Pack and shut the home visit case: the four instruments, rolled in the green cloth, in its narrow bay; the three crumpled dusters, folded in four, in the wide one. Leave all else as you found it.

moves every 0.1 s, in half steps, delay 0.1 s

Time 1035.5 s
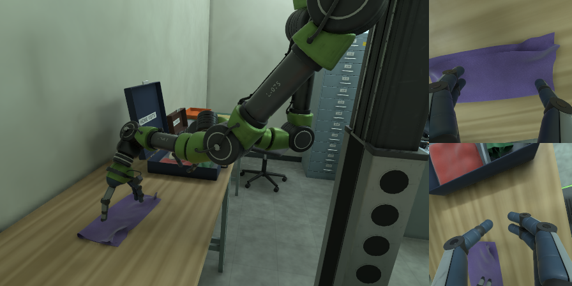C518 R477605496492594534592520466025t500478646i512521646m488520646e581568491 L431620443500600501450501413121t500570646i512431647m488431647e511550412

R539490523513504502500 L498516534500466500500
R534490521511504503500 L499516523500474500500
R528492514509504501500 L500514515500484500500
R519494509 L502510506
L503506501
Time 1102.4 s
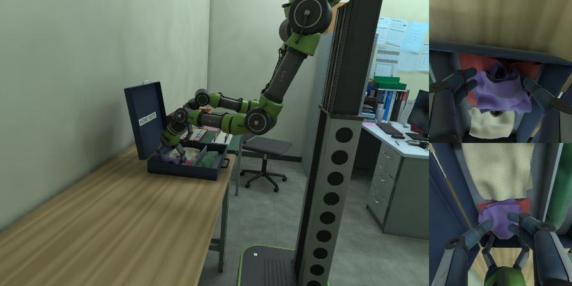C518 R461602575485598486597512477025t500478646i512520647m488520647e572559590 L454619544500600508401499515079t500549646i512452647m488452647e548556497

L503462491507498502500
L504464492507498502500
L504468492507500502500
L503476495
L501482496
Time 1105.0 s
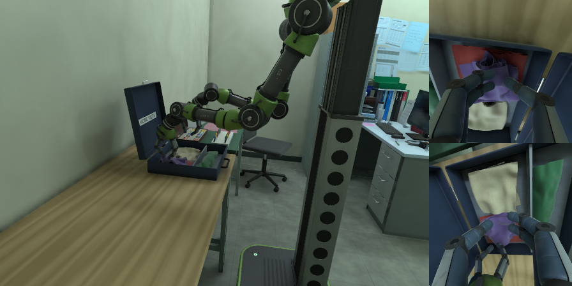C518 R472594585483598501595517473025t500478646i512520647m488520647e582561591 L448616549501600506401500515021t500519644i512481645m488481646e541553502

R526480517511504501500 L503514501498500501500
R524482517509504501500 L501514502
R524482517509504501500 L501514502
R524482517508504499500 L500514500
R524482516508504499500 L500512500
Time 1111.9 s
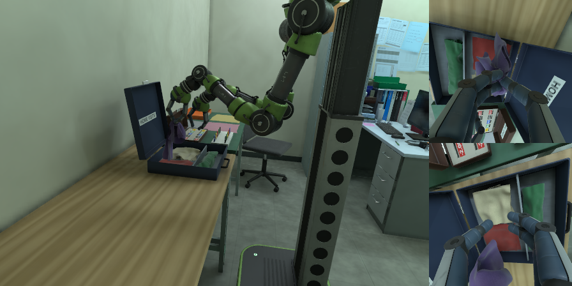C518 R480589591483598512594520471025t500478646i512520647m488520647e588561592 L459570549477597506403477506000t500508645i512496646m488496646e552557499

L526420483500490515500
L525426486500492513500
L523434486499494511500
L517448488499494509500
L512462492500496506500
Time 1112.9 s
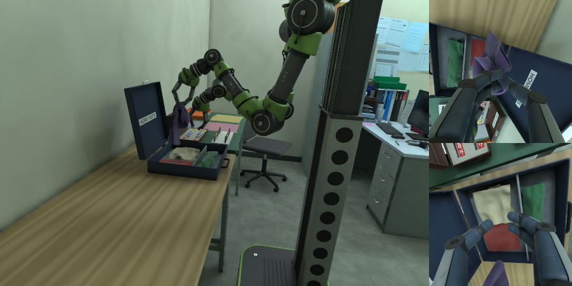C518 R480589591483598512594520471025t500478646i512520647m488520647e588561592 L464552545466594505406466499000t500508645i512496646m488496646e554557500

L504498499
hold
hold
hold
hold
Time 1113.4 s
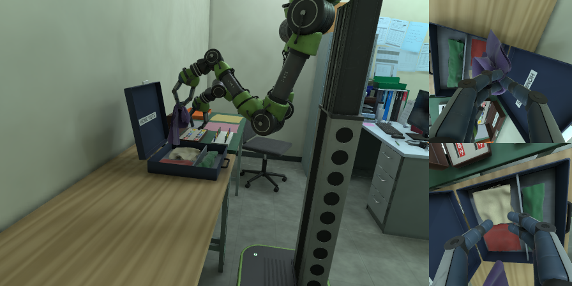C518 R480589591483598512594520471025t500478646i512520647m488520647e588561592 L464552545466594505406466499000t500508645i512496646m488496646e554557500

hold
hold
hold
hold
hold
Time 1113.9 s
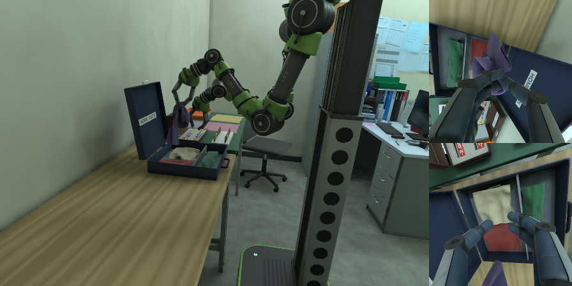C518 R480589591483598512594520471025t500478646i512520647m488520647e588561592 L464552545466594505406466499000t500508645i512496646m488496646e554557500

hold
hold
hold
hold
hold
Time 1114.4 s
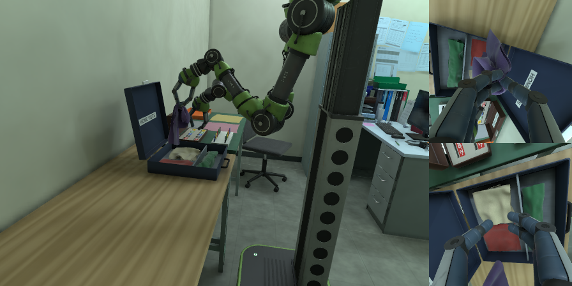C518 R480589591483598512594520471025t500478646i512520647m488520647e588561592 L464552545466594505406466499000t500508645i512496646m488496646e554557500

hold
hold
hold
B500503500
B500509500
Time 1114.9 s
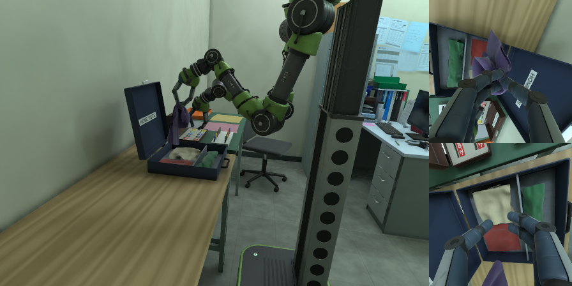C518 R480589591483598512594520471025t500478646i512520647m488520647e588561592 L464552545466594505406466499000t500508645i512496646m488496646e554557500

L501498497501500502500 B500519500
B500529500
B500538500
B500546500
B500554500
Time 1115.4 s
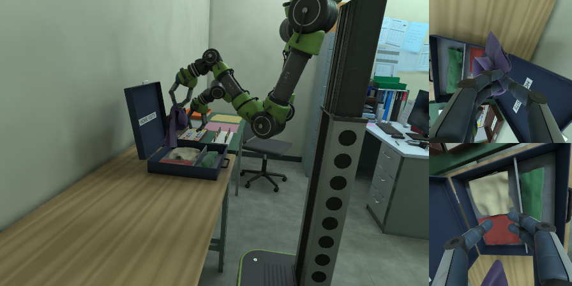C518 R478589579483598512594520471025t500478646i512520647m488520647e587561581 L462551533465594505406465499000t500508645i512496646m488496646e552558489

B500560500
B500565500
B500569501
B500571501
B500572500
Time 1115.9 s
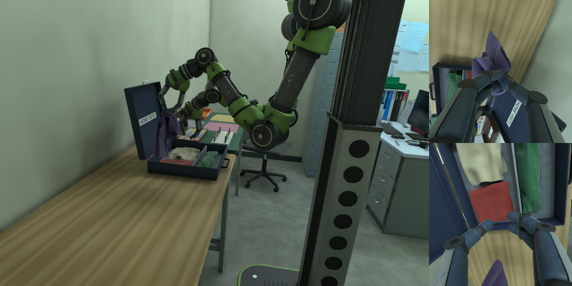C518 R473589547483598512594520471025t500478646i512520647m488520647e582561550 L457551501465594505406465499000t500508645i512496646m488496646e547557459

B500572500
B499571500
B499567500
B500563500
B500557500
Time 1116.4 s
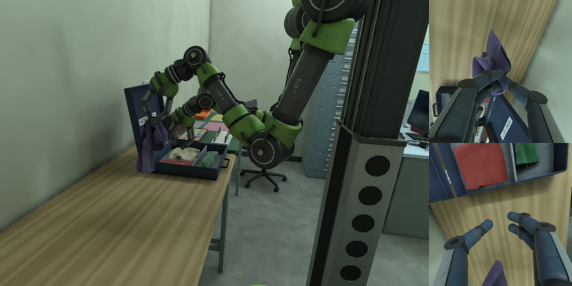C518 R467588511483598513594520471025t500478646i512520647m488520647e576561515 L451551465465594505406465499000t500508645i512496646m488496646e542557423

B500551500
B500542500
B500534501
L504498505 B500524501
B500515500
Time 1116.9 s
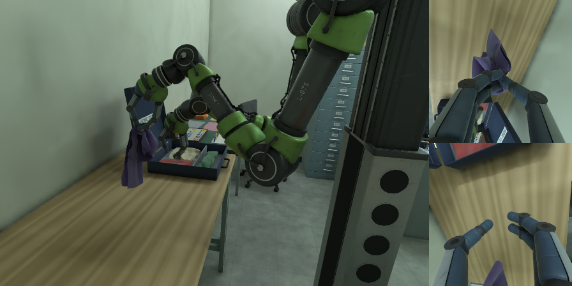C518 R463588488483598513594520472025t500478646i512520647m488520647e572561491 L447552442465594505406465499000t500508645i512496646m488496646e538557399

hold
hold
hold
hold
hold
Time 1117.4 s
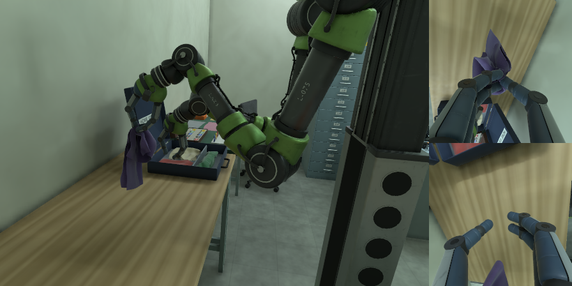C518 R463589487483598512594520471025t500478646i512520647m488520647e572561487 L447551441465594505406465499000t500508645i512496646m488496646e537557395

hold
hold
hold
hold
hold
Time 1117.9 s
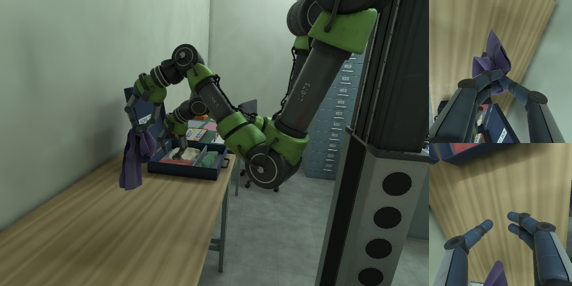C518 R463588486483598512594520472025t500478646i512520647m488520647e572561487 L447551440465594505406465499000t500508645i512496646m488496646e537558395

hold
hold
hold
hold
hold
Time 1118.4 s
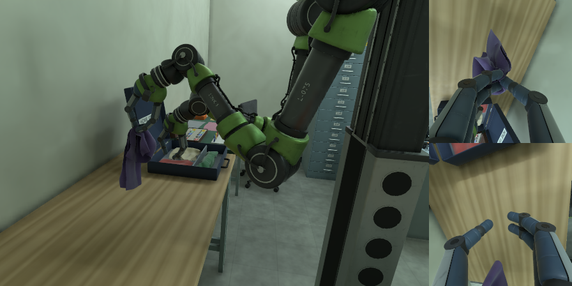C518 R463589486483598512594520472025t500478646i512520647m488520647e572561487 L447551440465594505406465499000t500508645i512496646m488496646e537558395

hold
hold
hold
hold
hold
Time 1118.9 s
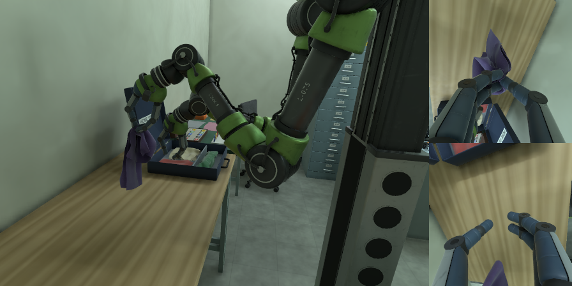C518 R463589486483598512594520472025t500478646i512520647m488520647e572561487 L447551440465594505406465499000t500508645i512496646m488496646e537558395

hold
R508502504500502500500 L509504501499498498500
R512504513502504499500 L520512504501496496500
R525510526504506499500 L537526511501494491500
R535516537506510498500 L555538516502490487500
R547522550508514498500 L572550521503486482500
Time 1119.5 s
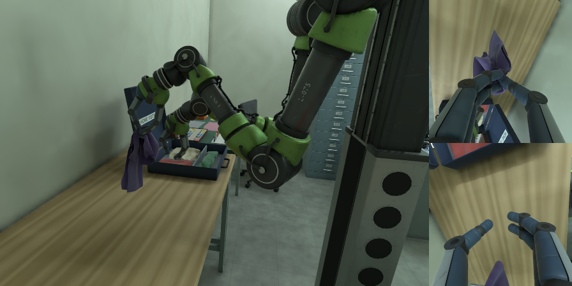C518 R465590489483598514593520470025t500478646i512520647m488520647e573561487 L450554441468595504405468497000t500508645i512496646m488496646e538558395

R555526560508516498500 L581558525504484480500
R559530565510518497500 L582562526505484477500
R559530565510518497500 L577562526506486479500
R553528561510516497500 L568560522505488482500
R549524554508514498500 L559558521505490484500
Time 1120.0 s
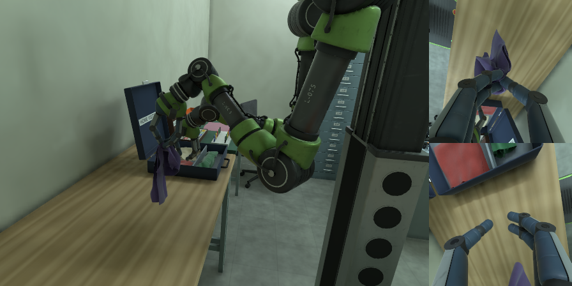C518 R476595501487597521590520460025t500478646i512520647m488520647e582561488 L466566446481598505403482486000t500508645i512496646m488496646e544559393

R538518540506512498500 L552556519504490486500
R527512527 L545556517504492486500
R515506514504504499500 L531554513503492489500
R508502506 L513552508503494491500
L490552501503494491500
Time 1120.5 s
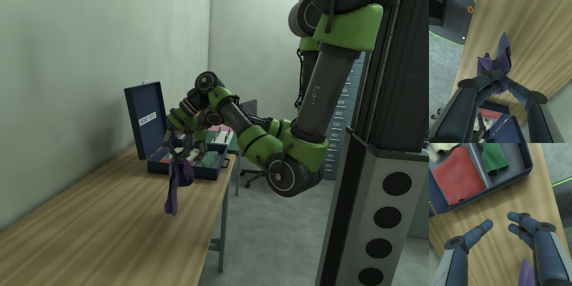C518 R482598508490596524587521456025t500478646i512520647m488520647e589561488 L475578450490599506403491479000t500508645i512496646m488496646e548560391

L469550495503494491500
L451550490501494491500
L441548487499496492500
L436548485499496492500
L434548485
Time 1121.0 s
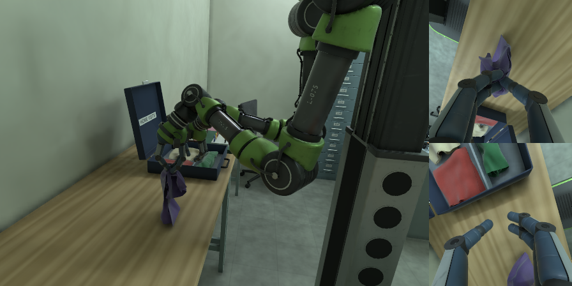C518 R482599508490596525587521456025t500478646i512520647m488520647e589561488 L468588449496600507403498476000t500508645i512496646m488496646e546560392

L434548485499498496500
L436548485497498499500
L436546483497498499500
L436546483498498501500
L434546483498498501500
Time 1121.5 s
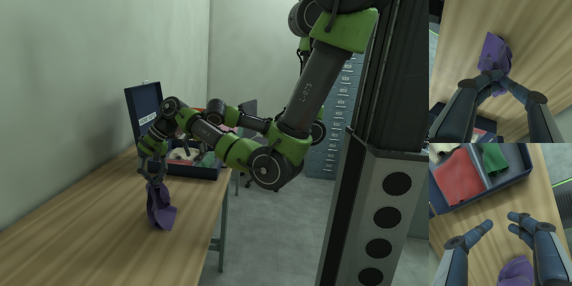C518 R482598508490596525587521456025t500478646i512520647m488520647e589561488 L454598446499600505403501474000t500508645i512496646m488496645e539558395

L436544485496498501500
L438544484
L441542485496498501500
L441540485
L443538485496500499500
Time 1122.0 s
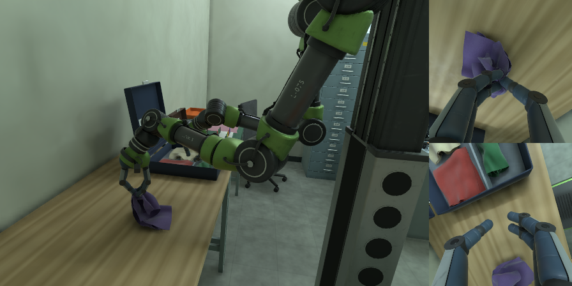C518 R482598508490596525587521456025t500478646i512520647m488520647e589561488 L441608443499600503404500473000t500508645i512496646m488496646e531555398

L443538485
L445536486
L447534485498500501500
L451532486
L454528487
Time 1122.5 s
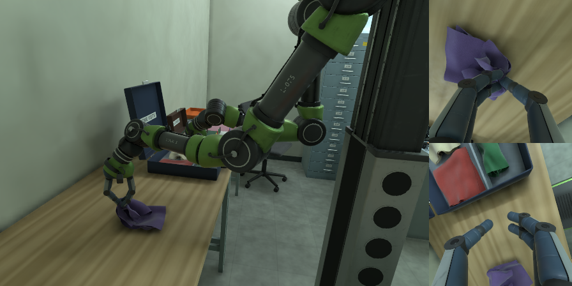C518 R482599508490596525587521456025t500478646i512520647m488520647e589561488 L428616440500600501404500473000t500508645i512496646m488496646e520550401

L457524489
L458522488
L460520487
L465518490
L470516491
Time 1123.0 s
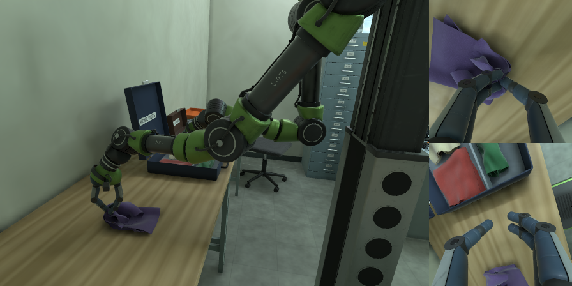C518 R482598508490596525587521456025t500478646i512520647m488520647e589561488 L420621438500600500404500473000t500508645i512496646m488496646e513546403

L477512493
L484508495
hold
hold
hold
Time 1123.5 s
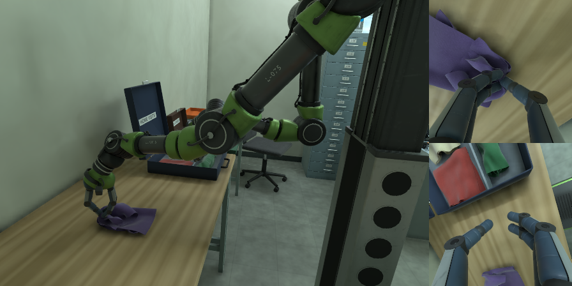C518 R482599508490596525587521456025t500478646i512520647m488520647e589561488 L416623437500600501404500473000t500508645i512496646m488496646e507542405

hold
L506494500
L513490500
L526480502
L537472505502500499500
L550464505503502501500
L557458507504502501500
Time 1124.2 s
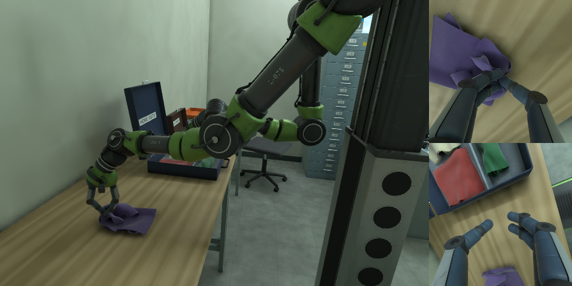C518 R482599508490596525587521456025t500478646i512520647m488520647e589561488 L420620438500600501404500473000t500508645i512496646m488496646e513546403

L563452507
L564448509504502501500
L566442509503504503500
L567438506504504505500
L569434505502504506500
